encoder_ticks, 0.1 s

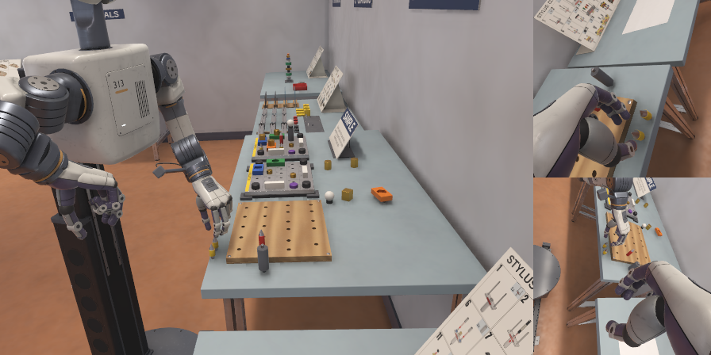R joints 62 113 -65 125 133 -67 -71, 295 -381 255, 0 0 -100, 26 97 0, 39, tips 15 20 124, 24 74 126, 6 74 125, -10 40 66, -22 39 59. L joints 7 13 -56 130 -5 -90 30, 334 -29 50, 0 0 -100, -88 48 0, 30, tips 15 -24 124, 24 -69 125, 6 -69 125, -10 -40 66, -21 -39 60. Torso joints 792. Base. Camera 792 -872 589, -31 87 -39, 95 31 -5
2750,3338,1305,3475,3564,1286,1242,39,15,20,124,24,74,126,6,74,125,-10,40,66,-22,39,59,2131,2200,1410,3523,1996,1023,2390,30,15,-24,124,24,-69,125,6,-69,125,-10,-40,66,-21,-39,60,792,0,0,2048

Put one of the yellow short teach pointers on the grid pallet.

2750,3338,1306,3476,3564,1286,1243,40,15,19,124,23,74,126,7,74,125,-10,40,66,-21,40,59,2126,2205,1410,3516,1995,1038,2392,30,14,-24,124,24,-69,126,6,-69,125,-10,-41,66,-21,-39,59,792,0,0,2048
